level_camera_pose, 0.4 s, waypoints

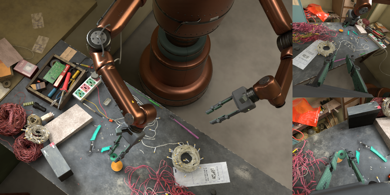R -93 1595 443, -48 77 -42, -67 -1 74, 31. L 334 1511 597, -77 58 -27, -32 0 95, 38. Camera 1686, 2 91 41, 100 -3 0
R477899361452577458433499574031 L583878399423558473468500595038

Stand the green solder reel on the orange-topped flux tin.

R477906356454577456431500572023 L583878399423557474468500595038
